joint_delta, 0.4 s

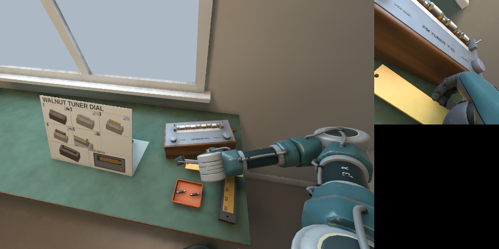R joints 62 58 -95 136 26 -102 106, 384 -202 864, -7 -14 -99, 88 -47 0, 40, tips 15 20 124, 23 75 125, 7 75 125, -9 41 57, -21 41 52. Torso joints 710. Base. Camera 130 -24 1431, 66 -17 -73, -26 -97 0

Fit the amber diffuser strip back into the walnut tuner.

R607536592550647493413485t501510498i500495499m500496499r499502499l500500500 T501 B500500500
